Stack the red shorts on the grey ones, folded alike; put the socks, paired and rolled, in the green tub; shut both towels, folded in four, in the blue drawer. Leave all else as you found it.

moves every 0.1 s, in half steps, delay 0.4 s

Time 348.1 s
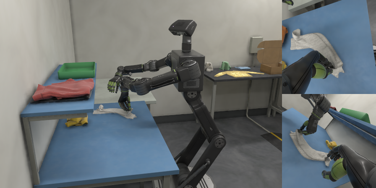C519 R441656742486593466468463413050t515514624i521579625m504579625r487580621l472582610e526613782 L474674679538582457554442439000t514457624i523446627m504452624r487453621l472451610e499611615

R504494501
hold
hold
hold
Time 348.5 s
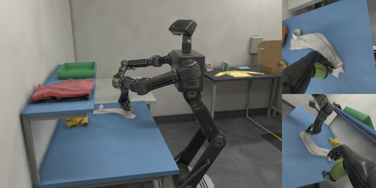C519 R450650750490597477467475409051t515514624i521580625m504580625r487581621l472582610e534604790 L474674679538582457554442439000t514457624i523446627m504452624r487453621l472451610e499611615

hold
R504498498 L522500486498500499500
L536500477495500496500
L532502479495500496500
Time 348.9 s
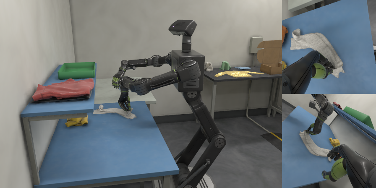C519 R450650750490597476467474409051t515514624i521580625m504580625r487581621l472582610e534604790 L474674679538582457554442439000t514457624i523446627m504452624r487453621l472451610e499611615

L517500490495500496500
L501500506
L489500522
L482500529
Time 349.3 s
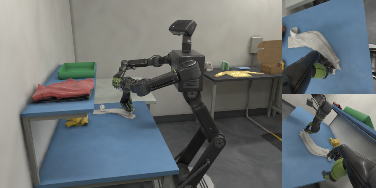C519 R450650750490597476467474409051t515514624i521580625m504580625r487581621l472582610e535604790 L479674676540580455553440440000t514457624i523446627m504452624r487453621l472451610e500611613

L479500529
L480504528503500502500
L482508524
L482512522505500504500
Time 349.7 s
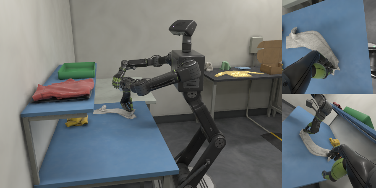C519 R450650750490597476467474409051t515514624i521580625m504580625r487581621l472582610e535604790 L478675679541579454552438441000t514457624i523446627m504452624r487453621l472451610e500612615

L483514520
L483518520504500505500
L484518518
L490510510
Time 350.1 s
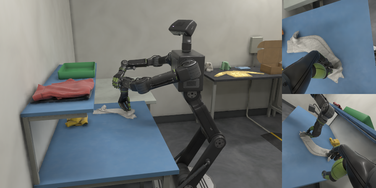C519 R450650750490597476467474409051t515514624i521580625m504580625r487581621l472582610e535604790 L474676685540579455553439441000t514457624i523446627m504452624r487453621l472451610e501611624

L499502502502500501500
hold
hold
L505496496
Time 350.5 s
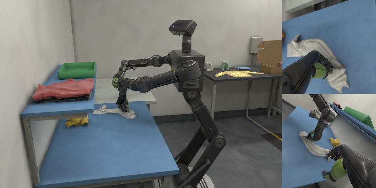C519 R450650750490597476467474409051t515514624i521580625m504580625r487581621l472582610e535604790 L469681690539581456554442439000t514457624i523446627m504452624r487453621l472451610e503612631

L506494495t502490496i498509496m500499499r500497500l500497500
L506494495t501502499i498498499m500492501r500492500l500492500
L505494494t501505500r500492500l501493500
L505494494t501514501i499488500m500489501r500488500l500485500
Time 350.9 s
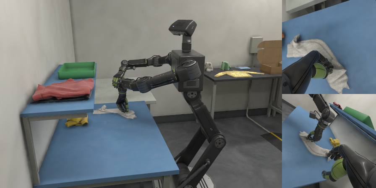C519 R450650750490597476467474409051t515514624i521580625m504580625r487581621l472582610e535604790 L469681690538582457554442439000t514457624i523446627m504452624r487453621l472451610e503612632

L506492495t501510501i500494499m500494500r500493501l501494500
L507492493t500512500i500490499m500489500r500490500l500490500
L507494493t500504500i500498499m500495500r500494500l500496500
L506494495t500508500i500493500m500490500r500490500l500492500
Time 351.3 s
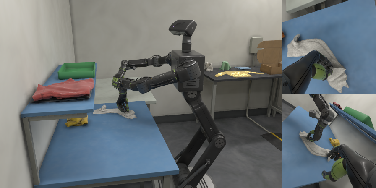C519 R450650750490597476467474409051t515514624i521580625m504580625r487581621l472582610e535604790 L470680689538582457554442439000t515460624i521444626m504445625r487446621l472445609e503612630

L505494494t500504500m500495500r500494500l500493500
L505494494t500507500i500493500m500492500r500492500l500491500
L506494495t500504500i500496500m500496500r500496500l500495500e497492498
L506494495t500507500i500494500m500493500r500493500l500493500
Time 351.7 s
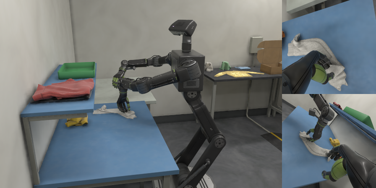C519 R450650750490597476467474409051t515514624i521580625m504580625r487581621l472582610e535604790 L471679688538582457554443439021t515472624i521435625m504436625r487436621l472434610e502612628

L507494493
L507494493503500502500t500507500i500494500m500494500r500494500l500494500
L506494492505500506500i500495500m500496500r500496500l500496499
L509494491507500507500t500506500i500494500m500495500r500495500l500495499
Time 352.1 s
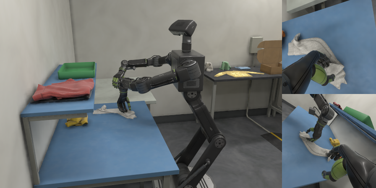C519 R450650750490597476467474409051t515514624i521580625m504580625r487581621l472582610e535604790 L471679687538582457554442439035t515478624i521428625m504428625r487428621l472426610e501612627

L508496489510500507500i500495500m500496500r500495500l500495500
L508498489513500509500t500505500i500495500m500495500r500494500l500495500
L510498490513500512500t500505500i500496500m500495500r500495500l500496500
L511498491515500513500t500506500i500495500m500495500r500495500l500496500
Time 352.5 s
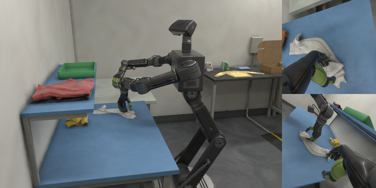C519 R450650750490597476467474409051t515514624i521580625m504580625r487581621l472582610e535604790 L472678686536584459556446437048t515485624i521421625m504421625r487421621l472419609e501611623

L511500488517500514500t500505500i500496500m500495500r500496500
L511502488517500514500t500505500i500495500m500495500r500495500l501498500
L511502488518500516500t500504500i500496500l500497499
L510504490520500517500l500497499
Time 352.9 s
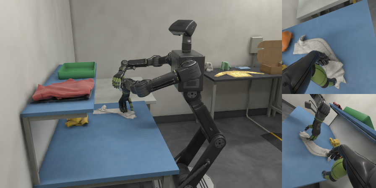C519 R450650750490597476467474409051t515514624i521580625m504580625r487581621l472582610e535604790 L473678685529590467560457433060t515491624i521416625m504415625r487415621l472413609e500613614

L509506491520500517500
L507508490519500518500
L507508490520500520500
L509508491523500519500
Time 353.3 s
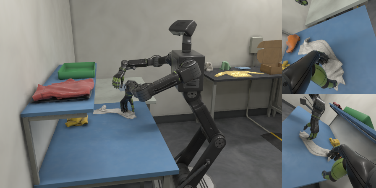C519 R450650750490597476467474409051t515514624i521580625m504580625r487581621l472582610e535604790 L475679683518596480564473428071t515496625i521410625m504410625r487409621l472409609e502616603

L507508493523500519500e527526463
L504506495513500512500
hold
hold
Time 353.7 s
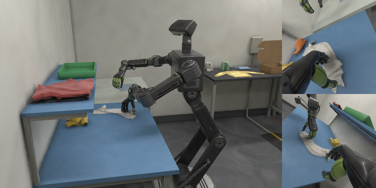C519 R450650750490597476467474409051t515514624i521580625m504580625r487581621l472582610e535604790 L476681682504600495566494425072t515497625i521409625m504410625r487409621l472407608e506621593

hold
L495502506
L491506513
L493504510
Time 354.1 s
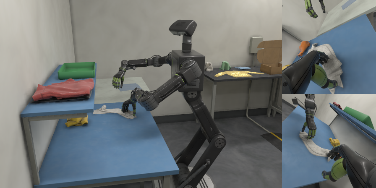C519 R450650750490597476467474409051t515514624i521580625m504580625r487581621l472582610e534604790 L476682682497600504566505425072t515497625i521409625m504410625r487409621l472407608e510625587

hold
L501498498
hold
hold
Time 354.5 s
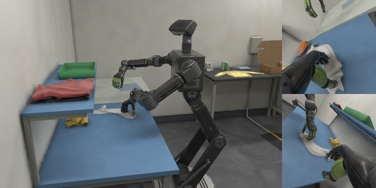C519 R450650750490597476467474409051t515514624i521580625m504580625r487581621l472582610e534604790 L474683684497600504566505425072t515497625i521409625m504410625r487409621l472407608e510625589

L502502497
L501504498
L503502500
hold
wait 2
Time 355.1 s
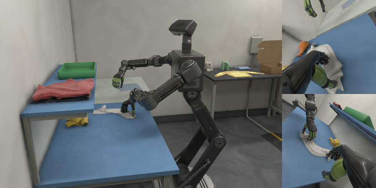C519 R450650750490597476467474409051t515514624i521580625m504580625r487581621l472582610e534604790 L474684684497600504566505425072t515497624i521409625m504410625r487409621l472407608e510626590

hold
L501502498
L501504498
hold
L502502497
Lt501500500
hold
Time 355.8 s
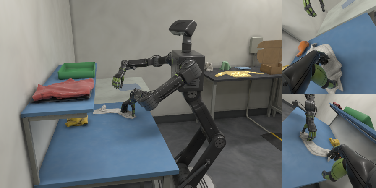C519 R450650750490597476467474409051t515514624i521580625m504580625r487581621l472582610e534604790 L474685684497600504566505425072t515497624i521409625m504410625r487409621l472407608e510626590

Li500501500r500503500l500503501
L501502498500498500500t501491500i500505500m500503500r500506500l500506501
L499502502t500495500m500504500r500504500l500504501
L498502503500500500500t501490500i500505500m500503500r500504500l500504500
L499502502t501477498i499512499m500507499r500505500l500504500
L499502502t500493500i500504500m500502500r500505500l500505500
L498502503t501482498i500511500m500507500r500507500l500505500
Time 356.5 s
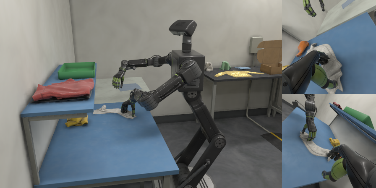C519 R450650750490597476467474409051t515514624i521580625m504580625r487581621l472582610e534604790 L474685684497600503566504425071t515497624i521411625m504410625r487412621l472411609e510626590

L498500503t500508501i500499501m500503501r500501500l501500500
L499500502t500504501i500501501m500505501r500502500l500501500
L499500502t500508501i500499500
L499502502t500501500i500502500m500504500r500504500l500504500
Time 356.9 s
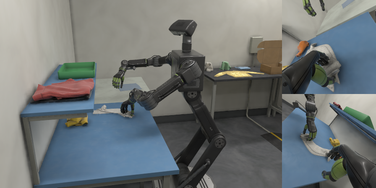C519 R450650750490597476467474409051t515514624i521580625m504580625r487581621l472582610e534604790 L473685685497600503566504425046t515480624i521421625m504417624r487418621l472416609e509626591

L499502502t500493499i500505499m500501499r500507500l500507500
L499502502t500496500i500504500m500504500r500504500l500504500
L496502502t501487498i500507499m500504499r500506500l500506500
L496500502t500498500i500504500m500504500r500503500l500503500
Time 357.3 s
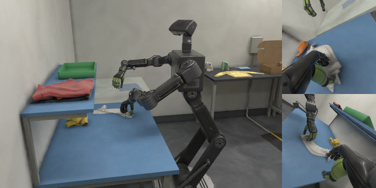C519 R450650750490597476467474409051t515514624i521580625m504580625r487581621l472582610e534604790 L472685686497600503566504425047t515483624i521422626m504421626r487420621l472418609e509626593

L499500502t500497500m500501500r500505500l500505500
L499500502t501487497i500508498m500504499r500504500l500504500
L499500502t500499501i500502501m500504501r500502500l500502500
L499500502t500499501i500503501r500503500l500503500
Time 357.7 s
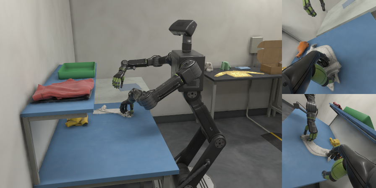C519 R450650750490597476467474409051t515514624i521580625m504580625r487581621l472582610e534604790 L471685687497600503566504425038t515479624i521427625m504426625r487426622l472424609e509626594

L498500503t499503502i500501501m500503501
L499500502t500499500m501500500r500505500l500505500
L500500500t501486496i500507498m500503499r500505500l500505500
Lt500499500i500499500m500502500r501500500l501500500
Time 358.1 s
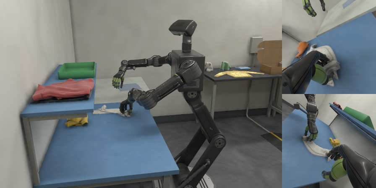C519 R450650750490597476467474409051t515514624i521580625m504580625r487581621l472582610e534604790 L471685688497600503566504425022t516469623i521433624m504430624r487431622l472429609e508626595

Lt500502501m500502501r500498500
Lt499508502l500497500
Lt500506501i500497501m500500501
hold
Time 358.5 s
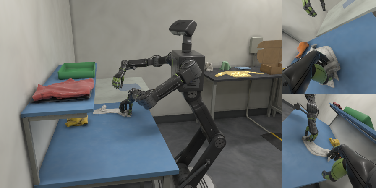C519 R450650750490597476467474409051t515514624i521580625m504580625r487581621l472582610e534604790 L470685689497600503566504425023t515472624i521435625m504433625r487435622l472433609e508626595

hold
hold
L500500500t500496500i500501500m500501500r500506500l500506500
L499500502t501486497i500507499m500504499
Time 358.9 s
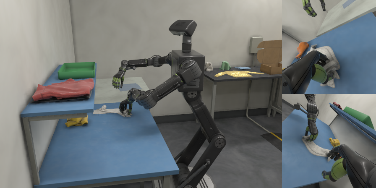C519 R450650750490597476467474409051t515514624i521580625m504580625r487581621l472582610e534604790 L470685689497600503566504425022t515471624i521435625m504435625r487434622l473432609e508626596

L498498503t500494500i500505500m500504500r500504500l500504500
L499496502t501490497i500505499m500503499r500503500l501503500
L500496500t502479492i500512496m500507498r500503500l500503500
Lt500496499i500503499m500501500r500504500l500504500
Lt501487495i500508497m500504499r500503500l500503500
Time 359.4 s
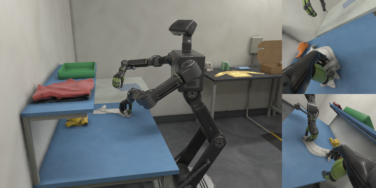C519 R450650750490597476467474409051t515514624i521580625m504580625r487581621l472582610e534604790 L470685689497600503566504425019t515470624i521436625m504436625r487438622l472436609e508625596

Lt500501500i500501500m500501500r500502500
Lt499507502i500498501m500499501r500496500l500496500
Lt499506502i500497501r500501500l500501500
L501498498t500499501i499500500m500501500
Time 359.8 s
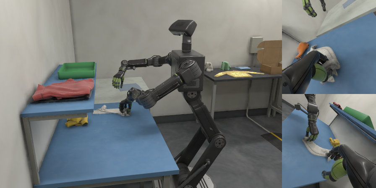C519 R450650750490597476467474409051t515514624i521580625m504580625r487581621l472582610e534604790 L469685690497600503566504425005t516460622i521441624m504440624r487442622l472440609e508625597

L500498500t500498501i500504500m500503500r500502500l500501500
L500496500t501497500i500502500m500501500r500502500l500502500
L500496500t500499500i500503500m500502500r500499500l500499500
Lt500495498i500502499r500503500l500503500
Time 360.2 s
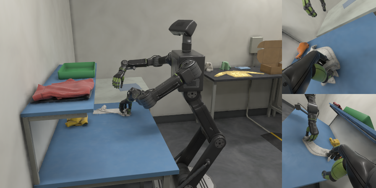C519 R450650750490597476467474409051t515514624i521580625m504580625r487581621l472582610e534604790 L469684690497600503566504425012t515466624i521439625m504440625r487442622l472440609e508625597

Lt500499500i500501500m500501500r500501500l501501500
Lt500495498i500503499m500501499r500503500l500503500
Lt501490497i500505498m500503498
Lt501487496i499507498l500502500
hold
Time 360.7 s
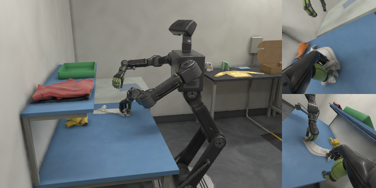C519 R450650750490597476467474409051t515514624i521580625m504580625r487581621l472582610e534604790 L469684690497600503566504425006t515463624i521442625m504442625r487444622l472442609e507625597

hold
Lr500501500
Lt500503501i501501500m500501501r500496500l500495500
hold
Li501502500m500502501
hold
Lt501500500
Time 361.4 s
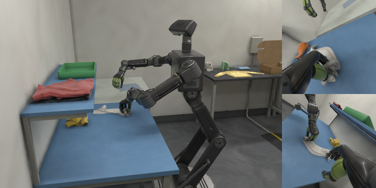C519 R450650750490597476467474409051t515514624i521580625m504580625r487581621l472582610e534604790 L469684690497600503566504425004t515461624i520442625m504442625r487446622l472445609e507625597

L504496498498500499500t501498500i499503499m501502499r500501500l500501500
L509484491493500493500m501502499
L513472485487500488500t500497500
L517474480483500486500t500496499m500502499
L519482477482500484500
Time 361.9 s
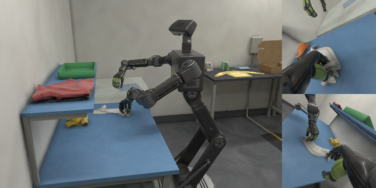C519 R450650750490597476467474409051t515514624i521580625m504580625r487581621l472582610e534604790 L469684690497600503566504425007t515465625i522443626m504443626r487442622l472440609e507625597

L522488474482500484500t500496499e485472507
L523492472483500483500t500496499i500503500
L522494466484500484500t500495499
L521494464485500487500t500495498i500503499
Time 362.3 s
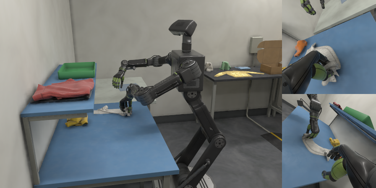C519 R450650750490597476467474409051t515514624i521580625m504580625r487581621l472582610e534604790 L472680686506600493566490426006t515465625i521444625m504444626r487443622l472441609e505621597

L515496476490500490500t500494498
hold
hold
Lt501493498m499502499
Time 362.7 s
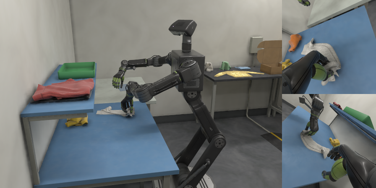C519 R450650750490597476467474409051t515514624i521580625m504580625r487581621l472582610e535604790 L476679679518596480564473428005t515464625i521444626m504444625r487443622l472441609e503616597

hold
hold
hold
Lt501493498
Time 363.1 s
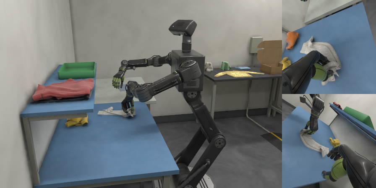C519 R450650750490597476467474409051t515514624i521580625m504580625r487581621l472582610e535604790 L478678677521595477563469429005t515464625i521444625m504444625r487443622l472441609e502615597

L505498494498500499500m501501499
L514498478490500493500t501492498
L521496464483500486500i500503499
L525496459478500482500
L524498460480500480500
L523498465480502480500m500502499
